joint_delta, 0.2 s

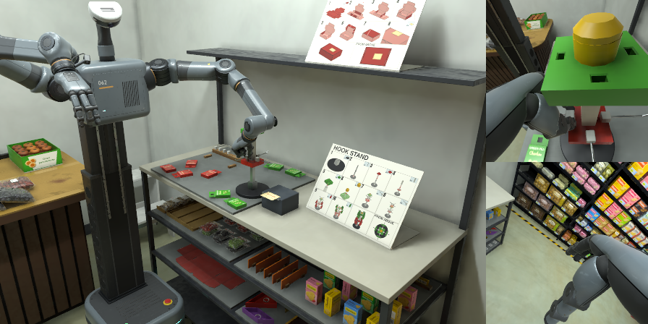R joints 1 122 16 124 100 -56 46, 525 -303 520, 0 0 -100, 100 0 0, 96, tips 17 -13 122, 29 106 123, 6 107 125, -18 107 121. L joints 71 70 -100 72 -76 97 43, 442 416 200, -6 45 -89, 93 35 11, 0, tips 16 -36 123, 25 -59 125, 6 -45 64, -14 -43 57. Torso joints 859. Base. Camera 1685 -734 806, -69 63 -35, 67 74 -1

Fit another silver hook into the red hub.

R498502501499501502500500 L490488500484502492499500t501496499i500504499m500500500r500500500 B500500500
